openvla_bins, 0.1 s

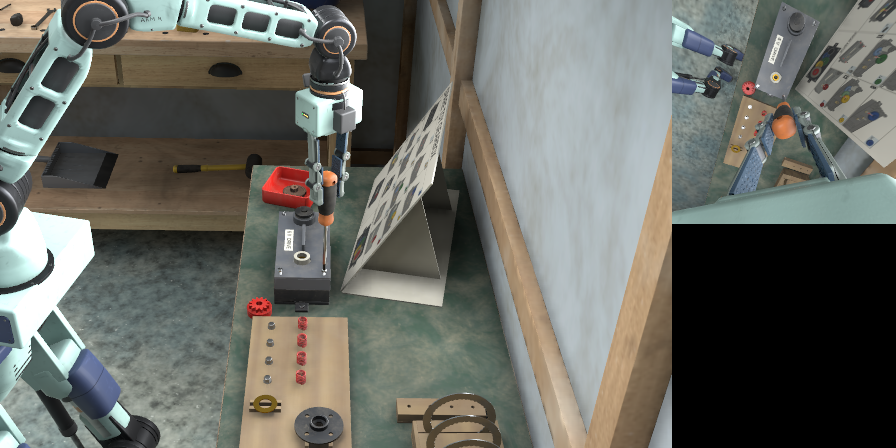R -15 -62 1527, -3 83 56, 78 -33 53, 32. Base. Camera 1051, 3 -83 -56

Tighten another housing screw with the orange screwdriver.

128 128 128 126 166 154 42 128 128 128
